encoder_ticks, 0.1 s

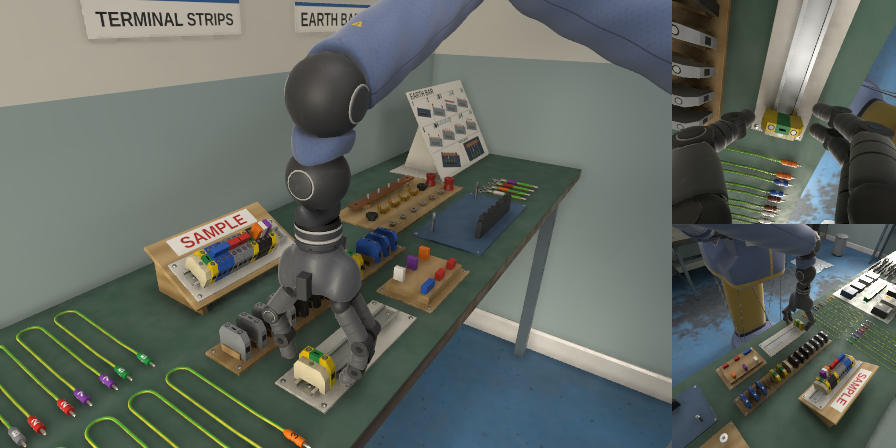R joints 114 26 -116 130 -65 7 -7, 555 -60 39, 0 0 -100, -95 -31 0, 75, tips 0 -50 177, 15 47 178, -15 47 178. Torso joints 573. Camera 203 308 473, 60 -68 -41, -75 -66 1
3349,2342,725,3526,1311,2133,1965,75,0,-50,177,15,47,178,-15,47,178,573

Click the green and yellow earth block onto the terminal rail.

3364,2347,737,3522,1303,2157,1960,70,0,-46,177,15,44,178,-15,44,178,573
